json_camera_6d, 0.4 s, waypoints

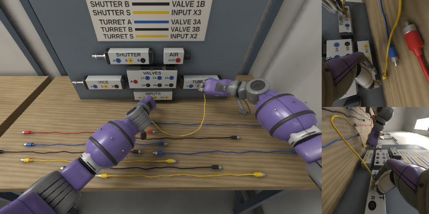R 195 -86 664, -15 -19 97, -98 -12 -17, 0, tips 15 38 124, 17 59 126, 7 46 63, -10 43 56. L -97 -4 702, -54 -5 84, -76 46 -46, 10, tips 15 -29 125, 16 -66 125, 7 -44 74, -10 -40 66. Base. Head 0 45. Camera 527, 0 -71 -70
{"right": {"position": [0.195, -0.086, 0.664], "rotation": [-0.148, 0.975, 0.167, -0.978, -0.118, -0.174], "gripper": 0.000, "thumb": [0.015, 0.038, 0.124], "index": [0.017, 0.059, 0.126], "middle": [0.007, 0.046, 0.063], "ring": [-0.010, 0.043, 0.056]}, "left": {"position": [-0.097, -0.004, 0.702], "rotation": [0.368, 0.884, 0.288, -0.757, 0.465, -0.460], "gripper": 0.010, "thumb": [0.015, -0.029, 0.125], "index": [0.016, -0.066, 0.125], "middle": [0.007, -0.044, 0.074], "ring": [-0.010, -0.040, 0.066]}, "base": [0.000, 0.000, 0.000], "head": [0.000, 0.780]}

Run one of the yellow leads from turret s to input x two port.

{"right": {"position": [0.195, -0.087, 0.668], "rotation": [-0.149, 0.975, 0.167, -0.978, -0.120, -0.171], "gripper": 0.000, "thumb": [0.021, 0.067, 0.110], "index": [0.022, 0.028, 0.111], "middle": [0.007, 0.046, 0.062], "ring": [-0.010, 0.043, 0.056]}, "left": {"position": [-0.097, -0.004, 0.705], "rotation": [0.368, 0.884, 0.287, -0.757, 0.464, -0.460], "gripper": 0.010, "thumb": [0.015, -0.029, 0.125], "index": [0.015, -0.066, 0.126], "middle": [0.007, -0.044, 0.074], "ring": [-0.010, -0.040, 0.066]}, "base": [0.000, 0.000, 0.000], "head": [0.000, 0.780]}
